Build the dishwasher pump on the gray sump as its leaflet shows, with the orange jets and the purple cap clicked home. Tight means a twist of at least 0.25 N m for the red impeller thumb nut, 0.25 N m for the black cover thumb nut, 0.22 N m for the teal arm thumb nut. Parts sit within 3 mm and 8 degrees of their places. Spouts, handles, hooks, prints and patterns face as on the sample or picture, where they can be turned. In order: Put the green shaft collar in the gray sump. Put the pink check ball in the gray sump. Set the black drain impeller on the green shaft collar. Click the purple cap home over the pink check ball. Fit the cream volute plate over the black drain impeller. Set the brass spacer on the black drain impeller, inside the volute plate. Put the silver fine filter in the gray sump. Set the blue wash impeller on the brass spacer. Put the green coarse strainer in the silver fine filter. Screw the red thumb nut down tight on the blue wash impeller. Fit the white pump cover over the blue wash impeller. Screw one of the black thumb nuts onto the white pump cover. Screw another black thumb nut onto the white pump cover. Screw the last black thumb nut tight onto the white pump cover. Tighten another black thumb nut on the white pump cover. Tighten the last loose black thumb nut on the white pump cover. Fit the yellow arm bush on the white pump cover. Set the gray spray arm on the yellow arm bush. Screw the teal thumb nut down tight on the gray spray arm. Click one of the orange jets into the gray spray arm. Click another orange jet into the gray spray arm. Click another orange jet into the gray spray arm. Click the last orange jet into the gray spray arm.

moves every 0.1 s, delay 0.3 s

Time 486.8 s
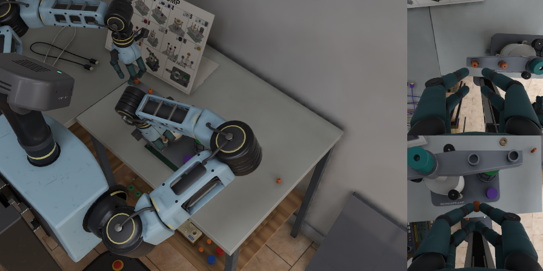C553 R465751438520596518566500425006t519492631i519514632m481506630r481495630e512684380 L439740489500600500575500433020t519519631i519482631m481482631r481518631e363688492

R506484506489506514500e502505500
R506486506489506514500t500506498e501506502
R507489507489506515500e501507503
R507491507489506515500
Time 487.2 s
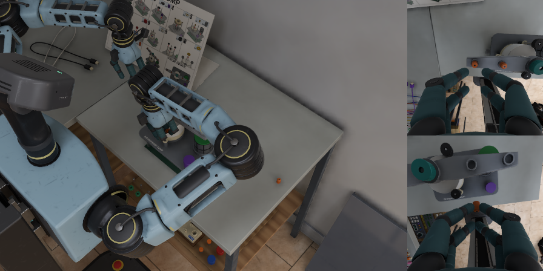C553 R466745440505600504562500421006t519492631i519514632m481506630r481494630e513686379 L439740489500600500575500433020t519519631i519482631m481482631r481518631e363688492

R508493508490505515500
R509493509490505515500
R510494509490505515500
R510494510491506515500
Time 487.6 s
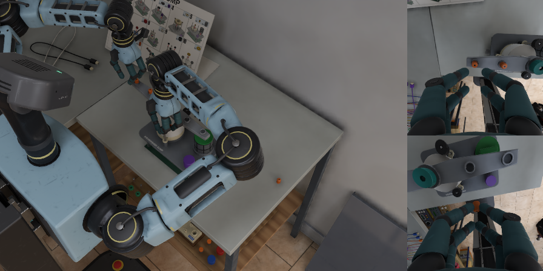C553 R468742442488599492556500417007t519491632i519514632m481507630r481494630e513688380 L439740489500600500575500433020t519519631i519482631m481482631r481518631e363688492

R511495510491506515500
R511496511491506515500
R511498511491506515500
R511499511492506516500
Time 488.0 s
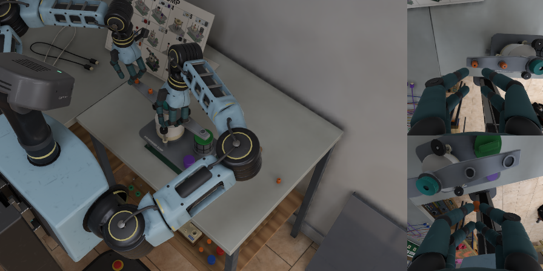C553 R471740446471594483551500414007t519491632i519514632m481507630r481494630e513692383 L439740489500600500575500433020t519519631i519482631m481482631r481518631e363688492

R512502511492507516500
R513504511492507516500
R513506511493507515500
R512508511493507515500
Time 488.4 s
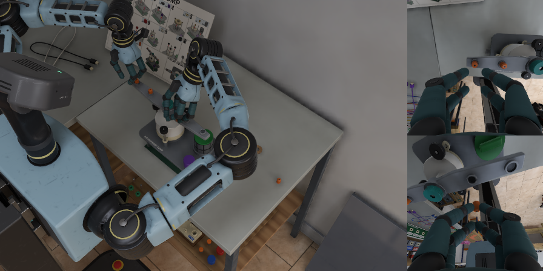C553 R474739449454586477545500411007t519491632i519514632m481507630r481494630e511697386 L439740489500600500575500433020t519519631i519482631m481482631r481518631e363688492

R510507509495506512500
R508506507496505510500
hold
R502502501
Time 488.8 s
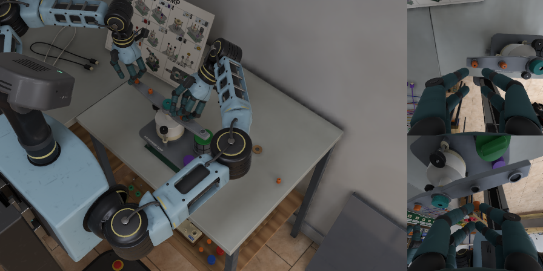C553 R478741453439575474539500408007t519491632i519514632m481507630r481494630e509703391 L439740489500600500575500433020t519519631i519482631m481482631r481518631e363688492

hold
hold
hold
hold
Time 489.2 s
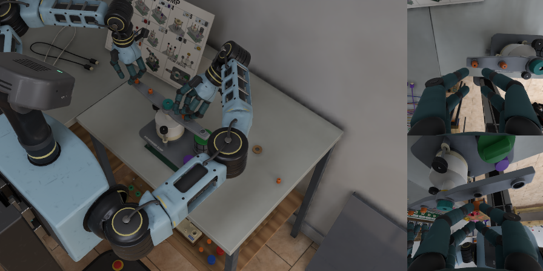C553 R479742455434571474536500407007t519491632i519514632m481507630r481494630e507704392 L439740489500600500575500433020t519519631i519482631m481482631r481518631e363688492

R501500498
R502501498
R503502498
R504503499
R504504499
R503504499
R502504498
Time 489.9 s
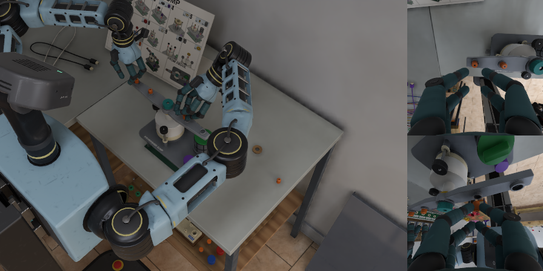C553 R480743455434571474536500407007t519491632i519514632m481507630r481494630e507705392 L439740489500600500575500433020t519519631i519482631m481482631r481518631e363688492

R501505498t500507497i501490497
R501505498
R500505498
hold
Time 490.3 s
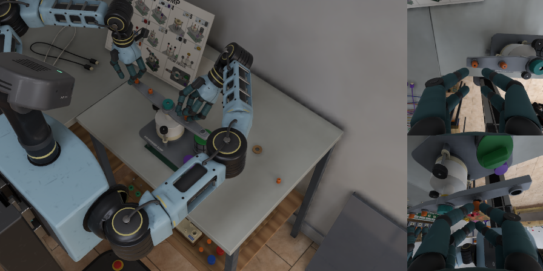C553 R481744455434571474536500407007t519491632i519514632m481507630r481494630e507705392 L439740489500600500575500433020t519519631i519482631m481482631r481518631e363688492

hold
hold
R500500498
hold
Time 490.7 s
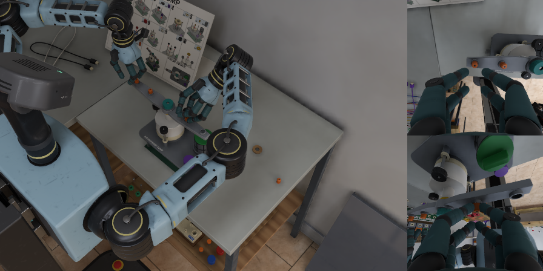C553 R481745455434571475536500407007t519492631i519515632m481507630r481494630e507706392 L439740489500600500575500433020t519519631i519482631m481482631r481518631e363688492

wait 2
Rt500503499i501495498m500498499r500502499
Rt500499500i500500499m500499500r500499500
Rt500498500i500502500m500502500r500498500
Rt500496500i500504500m500504500r500496500
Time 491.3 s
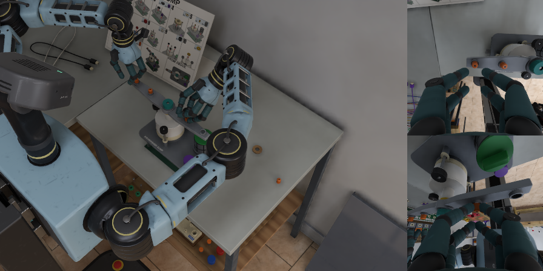C553 R481746455434571474536500407007t519492631i519515632m481507630r481494630e507706392 L439740489500600500575500433020t519519631i519482631m481482631r481518631e363688492

Rt500489499i500510499m500511500r500490500
Rt500489499i500508499m500512500r500488500
Ri500503500m500510501r500490501
Rt500497500i500499500
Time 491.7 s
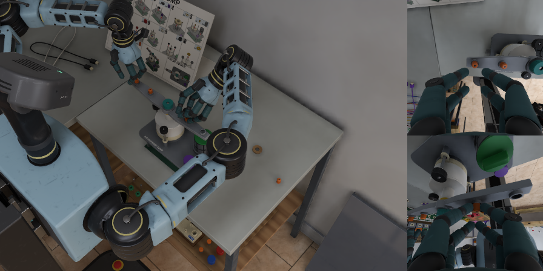C553 R481746455434571474536500407013t519488632i519518632m481509630r481491630e507706392 L439740489500600500575500433020t519519631i519482631m481482631r481518631e363688492

hold
hold
R499498498
R498495497
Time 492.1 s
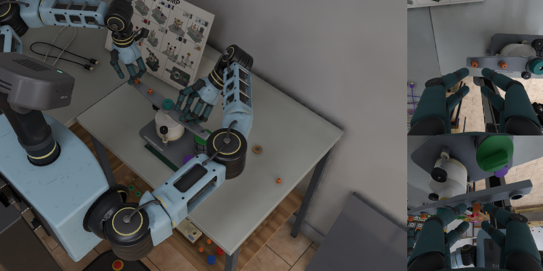C553 R481746455434571474536500407027t519478631i519522632m481521631r481480631e507706392 L439740489500600500575500433020t519519631i519482631m481482631r481518631e363688492

R497492496501499498500
R496490495504497495500
R496489494507494491500t500501500i500496499m500497499r500503499
R495490494510492487500t500505499i500491498m500492498r500508498
R495493494512491485500t500501500i500497499m500498499r500503499
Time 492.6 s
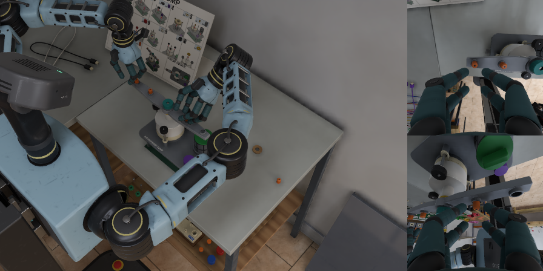C553 R481744454436572475537500407027t519478631i519522632m481521631r481480631e508705392 L439740489500600500575500433020t519519631i519482631m481482631r481518631e363688492

R496496494513490483500t500504499i500493498m500493498r500507498
R496499495513490482500t500501500i500499500m500499500r500501500
R497500495513489482500t500504499i500493498m500494499r500505499
R497501495514489482500t500501500i500499500m500500501r500500501
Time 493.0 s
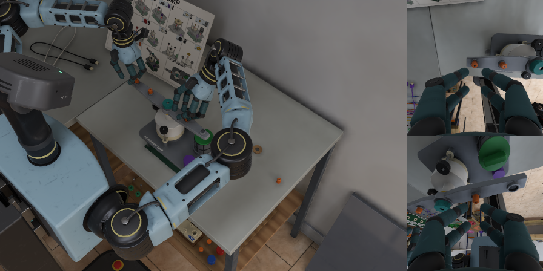C553 R480742453450584478546504411019t519481631i519516630m481516630r481485630e510700388 L439740489500600499575500433020t519519631i519482631m481482631r481518631e363688492

R497501495514489482500t500500501i500504502m500504502r500496502
R497502495514490482500i500505502
R498503495513490482500t500499501m500504501r500496501e503484490
R498503495512490483500
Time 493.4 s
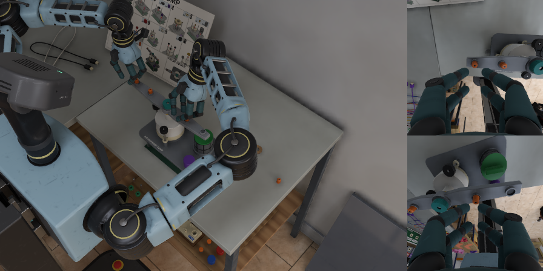C553 R479742452470595487557507418014t519483630i519513630m481514630r481486630e512695385 L439740489500600499575500433020t519519631i519482631m481482631r481518631e363688492

R498503496511491485500
R499503496509493488500
hold
R500501498503498496500
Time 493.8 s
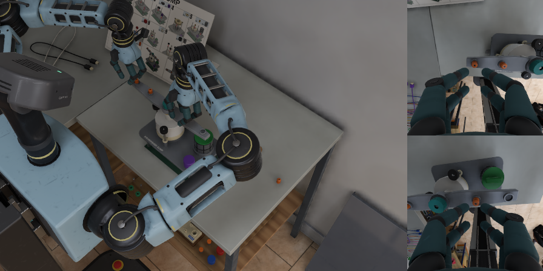C553 R479744451490599498567505426018t519482631i519517631m481518631r481483631e513690381 L439740489500600499575500433020t519519631i519482631m481482631r481518631e363688492

hold
hold
hold
R501499498t500501500i500499500m500499500r500501500
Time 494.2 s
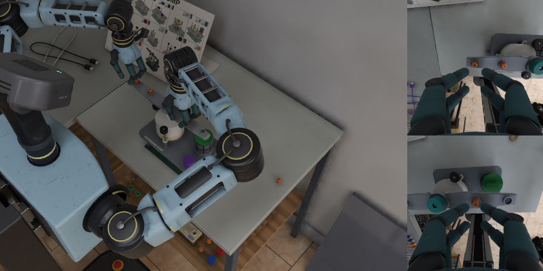C553 R479744451497600503570504429018t519482631i519517631m481518631r481482631e513689380 L439740489500600500575500433020t519519631i519482631m481482631r481518631e363688492

R502499498t500506498i500491497m500491497r500509497
Rt500505500i500495500m500495500r500505500
Rt500505500i500496500m500496500r500504500
Rt500503501i500498501m500498501r500503501
Rt500505500i500496500m500496500r500504500
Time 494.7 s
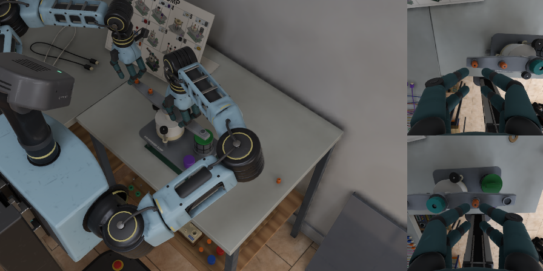C553 R479744451497600503570504429009t519487630i519512630m481513630r481488630e514689380 L439740489500600500575500433020t519519631i519482631m481482631r481518631e363688492

Rt500505500i500496500m500496500r500504500
Rt500505500i500496500m500496500r500504500
Rt500504500i500496500m500496500r500504500
Ri500496500m500496500r500504500
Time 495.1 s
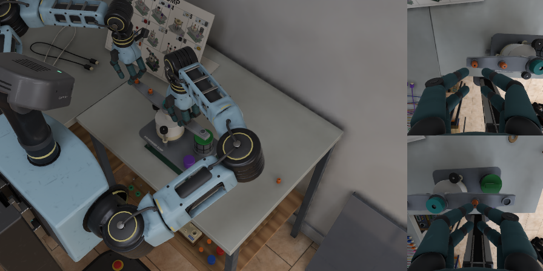C553 R480744451497600503570504429001t519492631i519509631m481510631r481491631e514689380 L439740489500600500575500433020t519519631i519482631m481482631r481518631e363688492

R500503498t500510495i500486493m500486493r500514493
R500506498t500506498i500492497m500493497r500507497
R501509498t500504498i500494498m500496498r500505498
R501510498i500495497r500504498
R501510498t500506497i500491496m500492497r500508497
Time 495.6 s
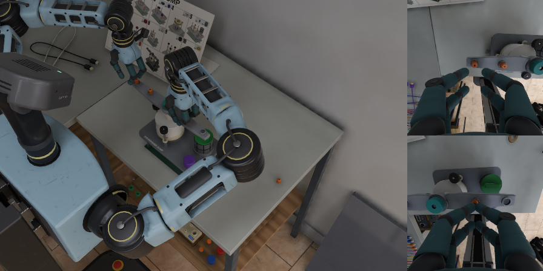C553 R480744451497600503570504429000t519495631i519507631m481506631r481494631e514689380 L439740489500600500575500433020t519519631i519482631m481482631r481518631e363688492

R501512498
hold
hold
Rr500508496
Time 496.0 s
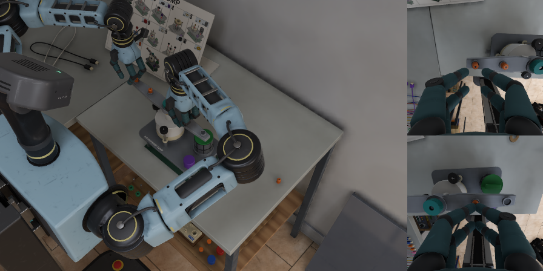C553 R479746451497600504570505429000t519495631i519507631m481506631r481494631e514690380 L439740489500600500575500433020t519519631i519482631m481482631r481518631e363688492

R502509498
R501503498
R501497498
R500494498
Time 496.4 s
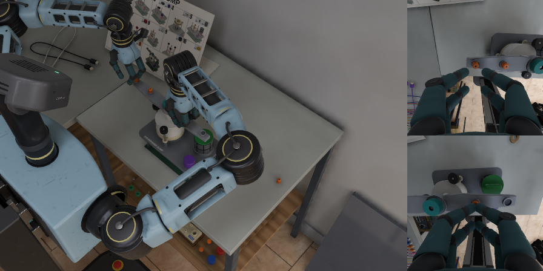C553 R479747451498600505570505429000t519495630i519507631m481506631r481494631e514690380 L439740489500600500575500433020t519519631i519482631m481482631r481518631e363688492

R500491499
R499491499t500503499i500496498m500496498r500503498
Rt500496500i500503499m500503499r500496499
R499496498t500491500i500508500m500508500r500491500
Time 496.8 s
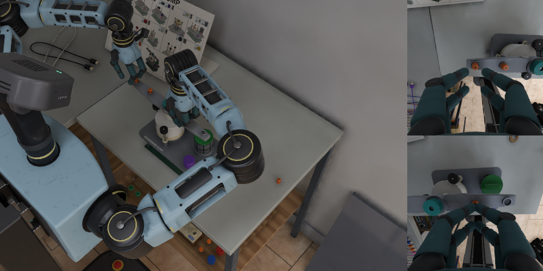C553 R480746451497600503570504429000t519495631i519506631m481506631r481494631e514690380 L440740489500600499575500433020t519519631i519482631m481482631r481518631e363688492

Rt500491500m500508500
hold
R500499499i500503500
hold
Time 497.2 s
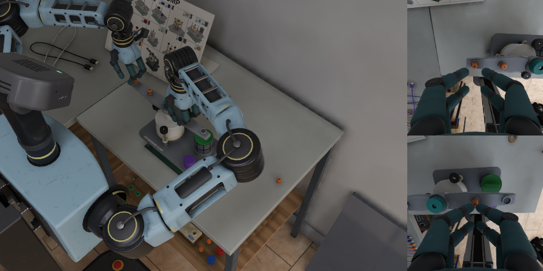C553 R479744451497600503570504429009t519487631i519512631m481512631r481488631e514689380 L439740489500600500575500433020t519519631i519482631m481482631r481518631e363688492

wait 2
R506494496
R514490494t500496500i500504500m500504500r500496500
R528491490
R540498486
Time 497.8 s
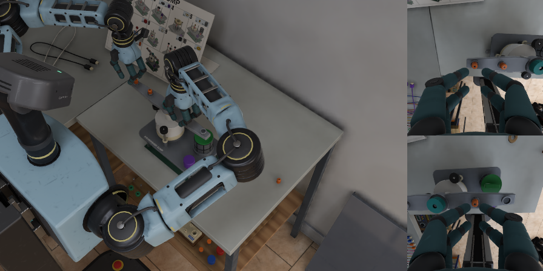C553 R479744451497600503570504429014t519485631i519515631m481515631r481485631e514689380 L439740489500600500575500433020t519519631i519482631m481482631r481518631e363688492

R553505482499501499500
R561510480
R561514480499501499500
R558519480499501499500
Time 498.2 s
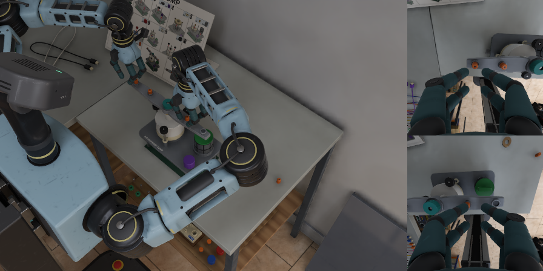C553 R488742449497600503570504429021t519481631i519518631m481518631r481482631e517690374 L439740489500600499575500433020t519519631i519482631m481482631r481518631e363688492

R553529482
R550539483e508515483
R549546484
R549550483499501499500
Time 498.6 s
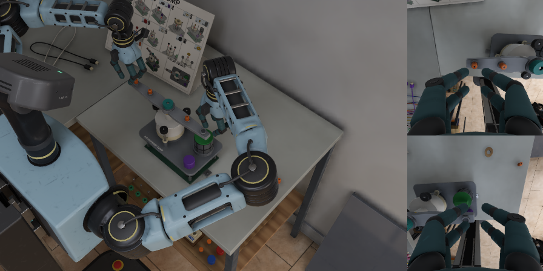C553 R507746443497600502569503428022t519481631i519519631m481519631r481481631e521694365 L440740489500600500575500433020t519519631i519482631m481482631r481518631e363688492

R549551483
R548552483499501498500
R548552484
R547552484500501498500
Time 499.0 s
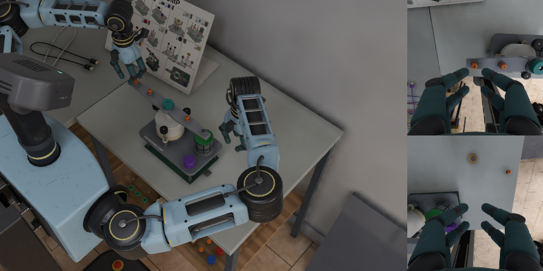C553 R523761438498600501569502427022t519481631i519519631m481519631r481481631e524700360 L439740489500600500575500433020t519519631i519482631m481482631r481518631e363688492

R545549485
R541545486
R533536489
R524526492
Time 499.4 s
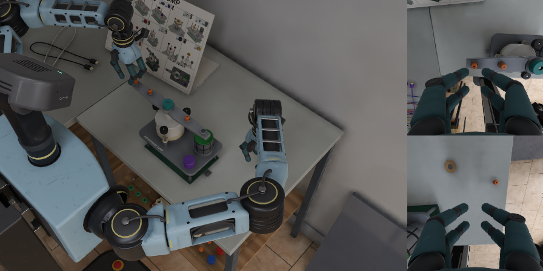C553 R539777433498600500568501427022t519481631i519519631m481519631r481481631e524707359 L440740489500600500575500433020t519519631i519482631m481482631r481518631e363688492

R513515495
hold
R501502498500500499500
hold
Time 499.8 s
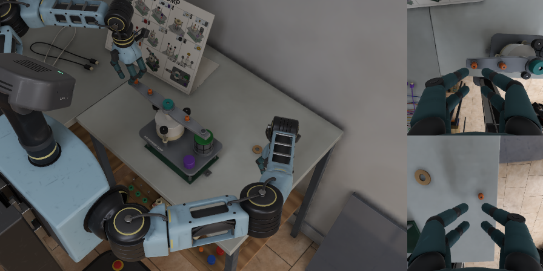C553 R549789429499600500568501426022t519481631i519519631m481519631r481481631e524712360 L440740489500600500575500433020t519519631i519482631m481482631r481518631e363688492

hold
hold
hold
R499499500
R498499500
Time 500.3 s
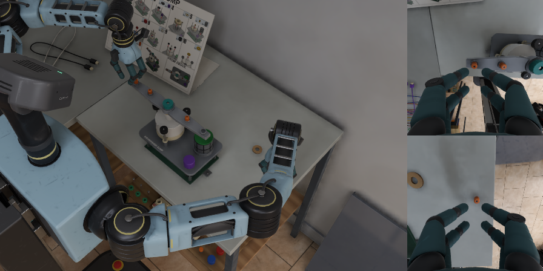C553 R550790429500600500568500426022t519481631i519519631m481519631r481481631e524712360 L440740489500600500575500433020t519519631i519482631m481482631r481518631e363688492

hold
R498499500
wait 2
R500506497
R501513496
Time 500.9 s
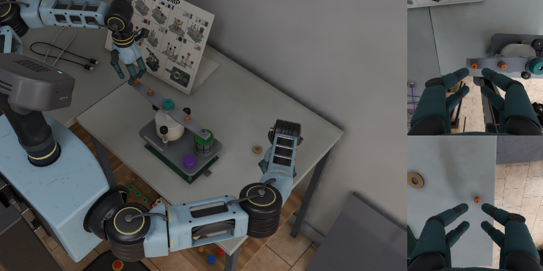C553 R550790429500600500568500426022t519481631i519519631m481519631r481481631e524712360 L440740489500600500575500433020t519519631i519482631m481482631r481518631e363688492

R502518495
R501519496
R500518497
R499515499
R499510499
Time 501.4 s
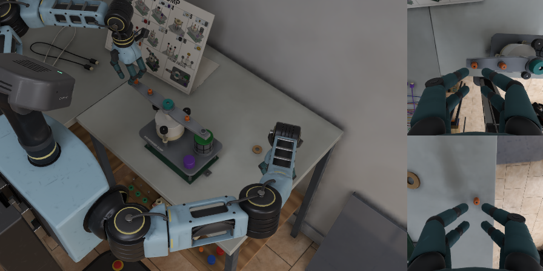C553 R551794428500600500568500426022t519481631i519519631m481519631r481481631e523714361 L440740489500600500575500433020t519519631i519482631m481482631r481518631e363688492

hold
hold
Rt500505500i500495500m500496500r500505500
hold
